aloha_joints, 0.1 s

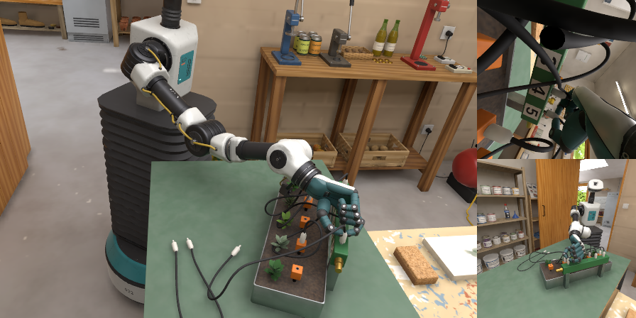R joints 67 15 50 -7 -37 -63, 792 -479 164, 50 -80 -34, 85 53 1, 0, tips 17 35 106, 19 56 108, 7 44 66, -10 40 59, -21 40 53. Torso joints 250. Base. Camera 787 -1110 701, -32 78 -54, 90 43 9
[1.170, 0.259, 0.870, -0.122, -0.651, -1.100, 0.00, 0.017, 0.035, 0.106, 0.019, 0.056, 0.108, 0.007, 0.044, 0.066, -0.010, 0.040, 0.059, -0.021, 0.040, 0.053, 0.250, 0.000, 0.000, 0.000]

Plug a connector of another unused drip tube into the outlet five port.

[1.168, 0.256, 0.868, -0.135, -0.649, -1.106, 0.00, 0.021, 0.057, 0.092, 0.023, 0.035, 0.093, 0.007, 0.044, 0.064, -0.010, 0.041, 0.057, -0.021, 0.041, 0.052, 0.250, 0.000, 0.000, 0.000]
